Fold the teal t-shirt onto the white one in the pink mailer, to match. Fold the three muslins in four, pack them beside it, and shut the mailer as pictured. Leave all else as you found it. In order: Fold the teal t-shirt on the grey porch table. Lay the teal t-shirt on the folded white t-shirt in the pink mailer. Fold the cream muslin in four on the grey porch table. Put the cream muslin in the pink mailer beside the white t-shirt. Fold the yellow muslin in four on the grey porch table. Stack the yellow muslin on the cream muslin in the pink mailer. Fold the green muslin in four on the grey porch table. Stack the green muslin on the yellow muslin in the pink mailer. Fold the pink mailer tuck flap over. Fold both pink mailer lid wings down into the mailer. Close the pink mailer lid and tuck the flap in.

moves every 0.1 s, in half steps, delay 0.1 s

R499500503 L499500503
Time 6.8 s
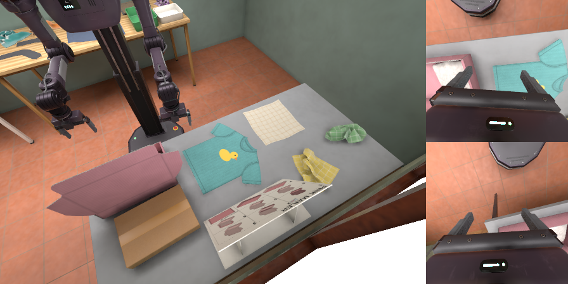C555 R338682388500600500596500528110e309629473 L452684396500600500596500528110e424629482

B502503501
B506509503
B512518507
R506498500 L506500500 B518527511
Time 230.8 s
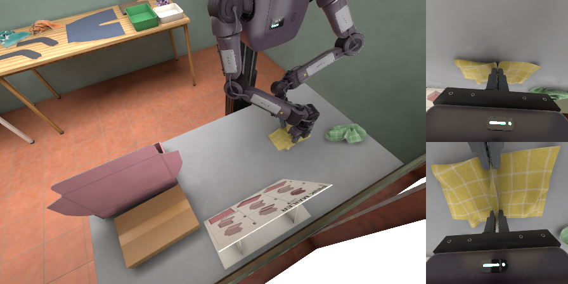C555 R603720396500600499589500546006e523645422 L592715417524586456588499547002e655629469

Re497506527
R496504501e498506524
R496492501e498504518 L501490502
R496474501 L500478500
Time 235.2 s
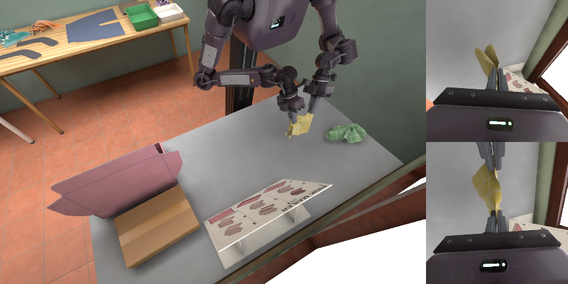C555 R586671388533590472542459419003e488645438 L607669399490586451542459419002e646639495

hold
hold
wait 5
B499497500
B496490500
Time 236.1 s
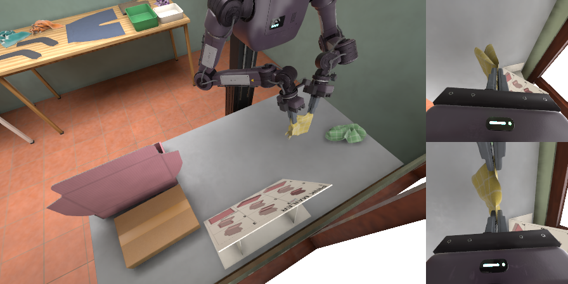C555 R586671389533590472542459419003e488645438 L607669399490586451543459419002e646639495

B493481500
B489472499
B486464499
B484458499
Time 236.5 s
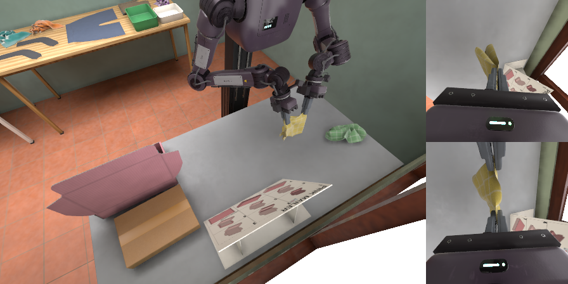C555 R576671387533590472542459419003e480645437 L597669398489586451543459419002e638639494

B482452500
B480447499
B479443499
B478440499
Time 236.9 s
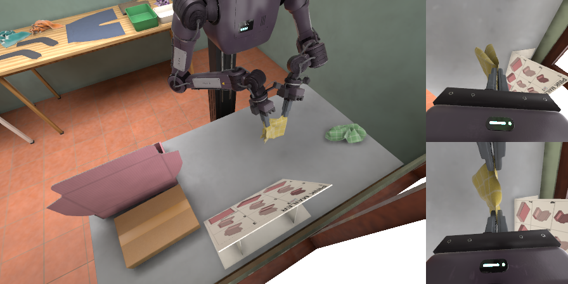C555 R552671384533590472542459419003e458645434 L573669395489586451542459419002e616639491

B477437499
B476436499
B476437499
B477439499
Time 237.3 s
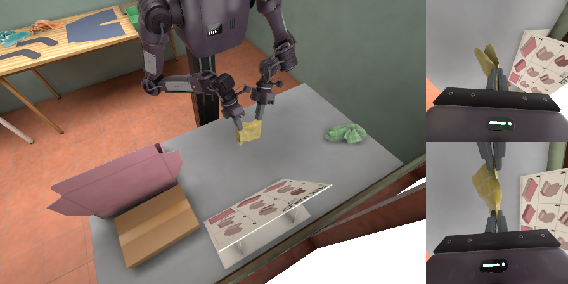C555 R522671380533590472542459419003e428645431 L543669391489586451542459419002e587639487

B478441499
B479445499
B481450499
B483455500
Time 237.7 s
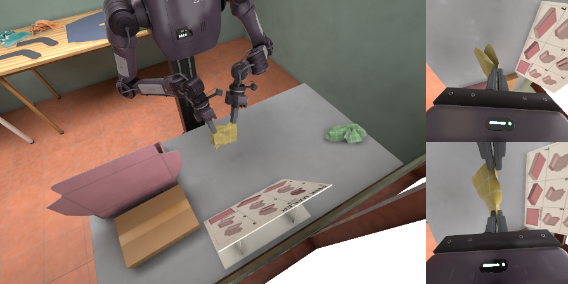C555 R494671377533590472541459419003e400645428 L515669388489586451542459419002e559639483

B485461500
B488469499
B491477499
B495485500
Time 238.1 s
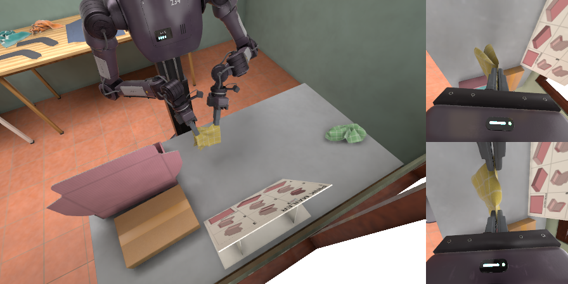C555 R477671375533590472541459419003e381645426 L498668386489586451542459419002e540639481

B498493500
B499495500
B499490500
B498481500
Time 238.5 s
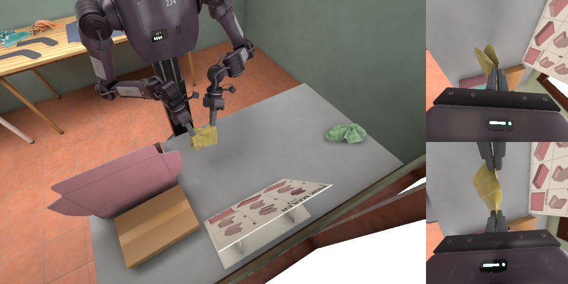C555 R474671374533590472541459419003e377645425 L495669385489586451542459419002e535639480

B497471500
B496462499
B495455499
B495449499
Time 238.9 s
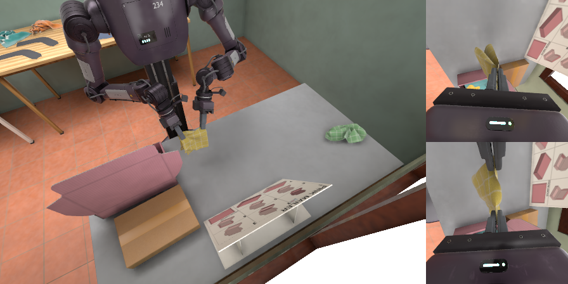C555 R461671369533590471541459419003e365645421 L481669380489586451542459419002e524639475

B494445500
B494441500
B494439499
B494437499
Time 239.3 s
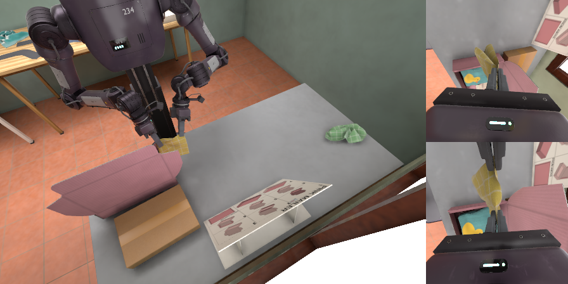C555 R437671360533590471541459419003e343645412 L458669371489586451541459419002e502639467

B493438499
B493439499
B494441499
B495445499
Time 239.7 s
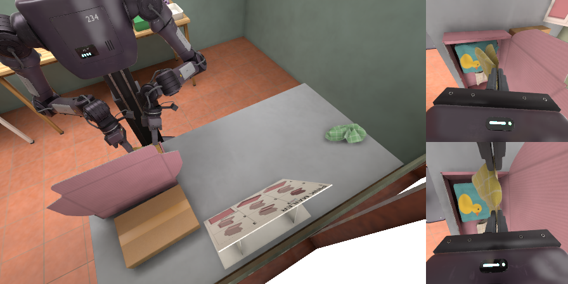C555 R410671350533590471541459418003e316645402 L431669360489586451541459419002e476639456

B495450499
B495456500
B496464500
B497472500
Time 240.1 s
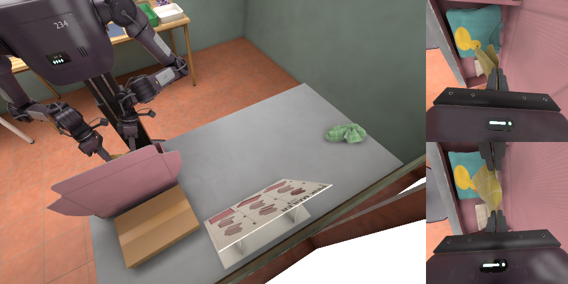C555 R390671342533590472541459418003e295645394 L411669352489586451541459419002e454639448

B498480499
B499488500
hold
hold
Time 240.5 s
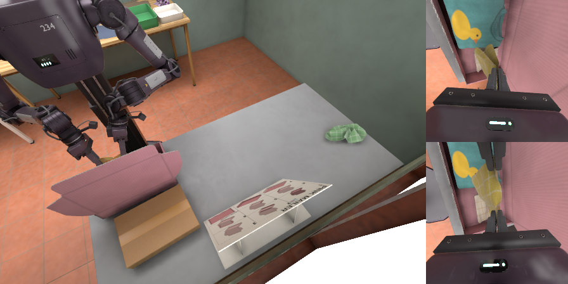C555 R382671339533590471541459418003e286645391 L403669349489586451541459419002e445639444

hold
hold
hold
hold
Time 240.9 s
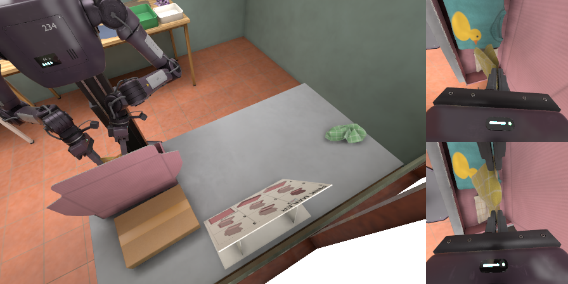C555 R383671339533590471541459418003e286645391 L404669350489586451541459419002e445639444

hold
hold
hold
R490500491497500499500 L490500491497500499500
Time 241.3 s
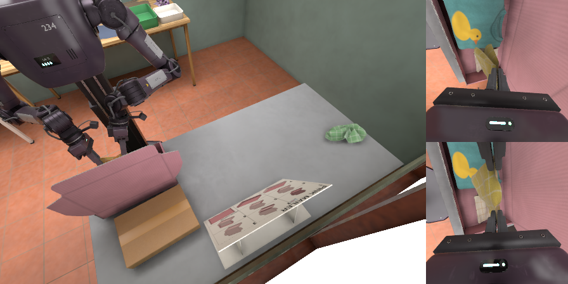C555 R383671339533590471541459418003e286645391 L404669350489586451541459419002e445639444

R484502478495500498500 L482502479497500497500
R478504470494500496500 L478504470494500496500
R477506466494500496500 L477506466492500496500
R477508466492498496500 L477508466492500496500
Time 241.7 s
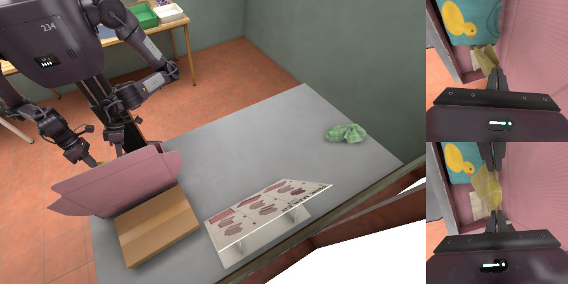C555 R380672334535588469540456420003e287645397 L400670344490585448540456420002e444639442

R478510463492500496500 L478510463492500496500
R479512461492500496500 L480512463492498496500
R482514462492500495500 L482514462490498497500
R485514465492500495500 L485516465490500497500
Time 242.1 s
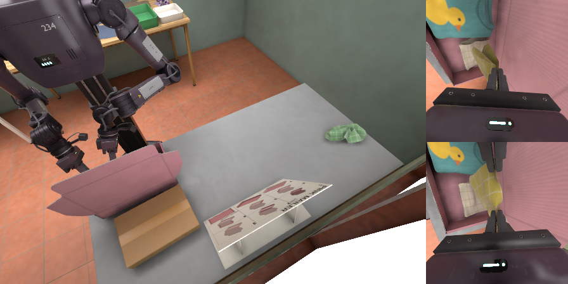C555 R375675325538585464539450423003e294645409 L396672336493582444540451423002e446638438

R490516467492500496500 L491516469492500496500
R495518470492500496500 L498518471492500496500
R500520472492500496500 L502520471492500495500
R504524471492500495500 L505526473492500495500
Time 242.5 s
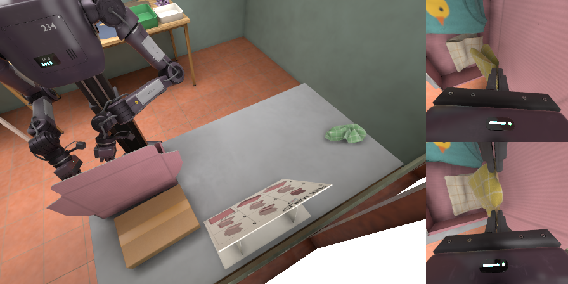C555 R374679318540582460538445426003e302644415 L394676328495579439538445426002e451635432

R506528470492500495500e510504492 L507530472492500496500
R506532475492500496500e502504487 L507532474492502496500
R503534480493500498500 L505532479492502496500
R500532489 L502532489
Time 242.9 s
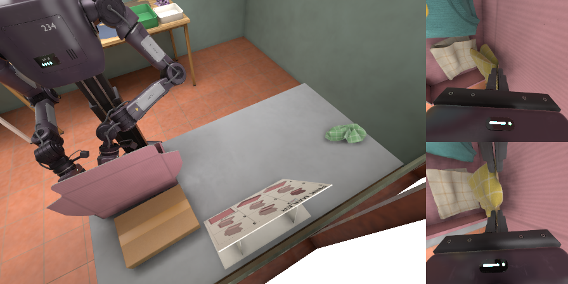C555 R376686311543579455537440429003e304645413 L396683322497576435536440429002e453632428

R498530501500500500500 L498530501500500500500
R493528515507500502500 L493528515507500502500
R486528526510500505500 L488530526510498505500
R483528530513500506500 L486528531513500506500
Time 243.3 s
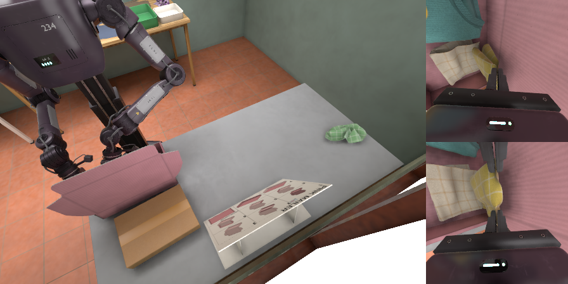C555 R375693312542580457537442428003e305645413 L395690323496577436537442427002e453632427

R483526530513500506500 L484528531513500506500
R485526529513500506500 L485528529513500506500
R487528528511500507500 L487526528513500506500
R487528528510500505500 L489526528510500505500
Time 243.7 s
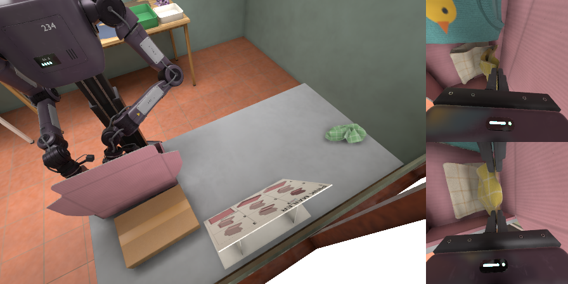C555 R372699318538586465540451423003e305644415 L392697329492582444540451422002e450635429

R486526531510500505500 L489528529510500505500
R488524530510500505500 L488526530510500505500
R488524530511500507500 L486526531510500505500
R486524531513500506500 L486524531510500505500
